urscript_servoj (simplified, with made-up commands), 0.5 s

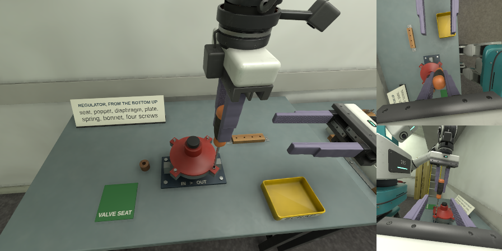R joints 5 66 -6 105 155 -74 97, 374 -201 240, 0 100 0, 100 0 0, 71. L joints 123 1 -98 85 -56 87 -3, 377 -68 247, 1 0 -100, -99 -11 -1, 29. Torso joints 369. Base. Head 0 46. Camera 150 0 490, 70 0 -72, 0 -100 0
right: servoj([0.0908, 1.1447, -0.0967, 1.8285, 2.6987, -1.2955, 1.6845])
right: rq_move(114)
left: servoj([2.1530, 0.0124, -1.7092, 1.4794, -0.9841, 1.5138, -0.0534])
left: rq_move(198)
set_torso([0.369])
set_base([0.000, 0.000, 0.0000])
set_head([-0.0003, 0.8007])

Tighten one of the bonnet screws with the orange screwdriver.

right: servoj([0.0932, 1.1455, -0.0966, 1.8288, 2.7000, -1.2955, 1.6870])
left: servoj([2.0161, 0.0138, -1.5600, 1.4698, -1.1271, 1.6316, -1.1715])
left: rq_move(255)
set_torso([0.368])
set_head([-0.0028, 0.7999])
